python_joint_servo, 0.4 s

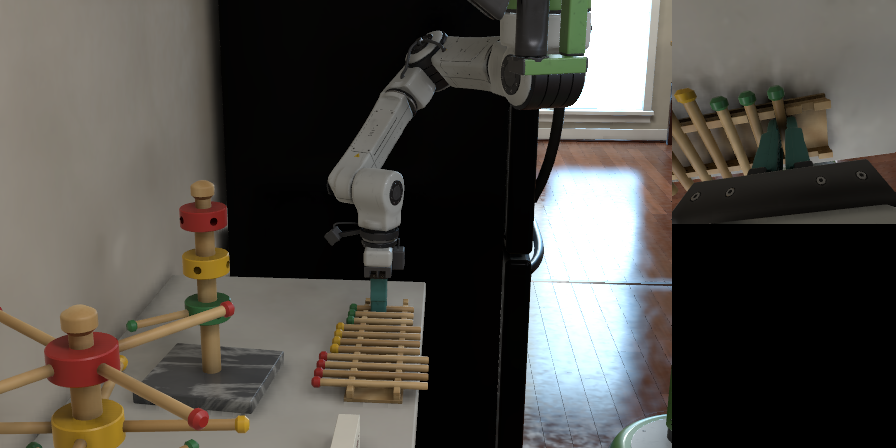R joints 86 91 -132 121 -114 55 62, 556 -170 25, 0 0 -100, -33 -94 0, 11. Torso joints 450. Base. Camera 1017 1441 671, -22 -93 -28, -97 23 -1
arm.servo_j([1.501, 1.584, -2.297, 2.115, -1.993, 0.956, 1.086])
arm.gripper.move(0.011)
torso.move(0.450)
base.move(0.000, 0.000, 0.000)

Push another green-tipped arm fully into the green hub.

arm.servo_j([1.511, 1.656, -2.260, 2.172, -1.934, 0.961, 1.087])
arm.gripper.move(0.000)
torso.move(0.454)
base.move(0.000, 0.000, 0.001)
